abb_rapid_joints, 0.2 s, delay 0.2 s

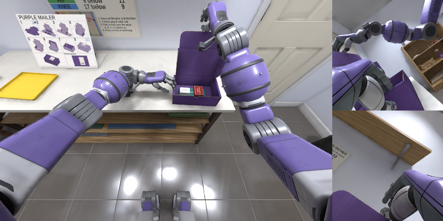R joints 67 20 -21 95 0 -35 28, 728 -159 310, 84 9 -53, 53 6 85, 10, tips 15 35 125, 21 59 125, 4 59 125, -13 60 122. L joints 81 15 -55 39 134 -73 -100, 577 -20 74, -2 -69 -73, 2 73 -69, 27, tips 15 -26 125, 24 -68 126, 7 -69 125, -10 -40 66. Torso joints 427. Base. Head 0 56. Camera 159 0 492, 56 0 -83, 0 -100 0
T_ROB_R: MoveAbsJ [67.1,20.3,-20.5,94.9,0.4,-35.5,28.1], vmax, fine, tool0;
T_ROB_R: g_MoveTo 9.8;
T_ROB_R: Set_thumb [15.1,34.5,124.6];
T_ROB_R: Set_index [21.1,59.2,125.5];
T_ROB_R: Set_middle [3.8,59.4,125.2];
T_ROB_R: Set_ring [-12.6,60.2,122.0];
T_ROB_L: MoveAbsJ [81.2,15.2,-54.7,39.4,134.0,-72.6,-99.8], vmax, fine, tool0;
T_ROB_L: g_MoveTo 26.8;
T_ROB_L: Set_thumb [15.2,-26.3,124.9];
T_ROB_L: Set_index [23.7,-67.7,125.5];
T_ROB_L: Set_middle [6.5,-68.6,124.9];
T_ROB_L: Set_ring [-10.0,-40.4,66.1];
Set_torso [427.2];
Set_base [0.0,0.0,0.0];
Set_head [0.0,56.0];

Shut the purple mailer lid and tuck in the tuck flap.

T_ROB_R: MoveAbsJ [61.7,20.2,-19.1,100.0,-2.2,-35.1,28.9], vmax, fine, tool0;
T_ROB_R: g_MoveTo 10.8;
T_ROB_R: Set_thumb [15.3,32.9,124.6];
T_ROB_R: Set_index [21.1,59.3,125.9];
T_ROB_R: Set_middle [3.8,59.5,125.2];
T_ROB_L: MoveAbsJ [81.4,13.9,-54.6,36.2,133.7,-73.5,-101.4], vmax, fine, tool0;
T_ROB_L: g_MoveTo 25.8;
T_ROB_L: Set_thumb [15.3,-26.4,124.9];
T_ROB_L: Set_index [23.6,-67.7,125.2];
T_ROB_L: Set_middle [6.3,-66.2,125.1];
T_ROB_L: Set_ring [-10.0,-40.4,66.2];
Set_base [-0.1,0.2,0.0];
